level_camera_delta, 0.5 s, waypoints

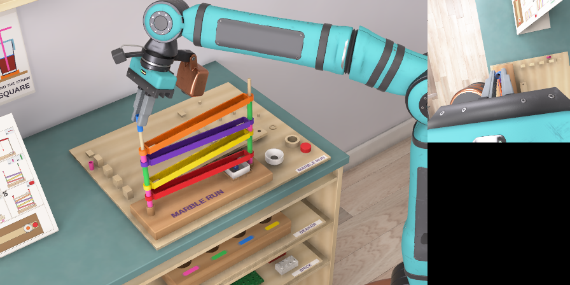R -195 892 1230, -33 91 -25, -60 0 80, 11. Camera 1209, -3 62 79, 100 4 0

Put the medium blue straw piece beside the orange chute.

R499551500500500501497
